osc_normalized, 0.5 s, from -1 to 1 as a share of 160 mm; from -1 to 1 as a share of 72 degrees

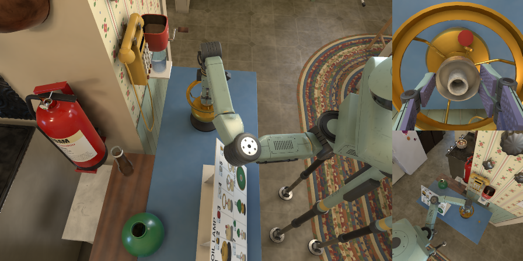R 713 -84 200, 0 0 -100, -24 97 0, 60. Base. Camera 518 609 1153, 16 -46 -87, -94 -34 0

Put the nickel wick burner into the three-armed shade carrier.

[-0.001, 0.004, -0.010, -0.003, 0.001, -0.545, -0.18, 0.000, 0.000, 0.000]
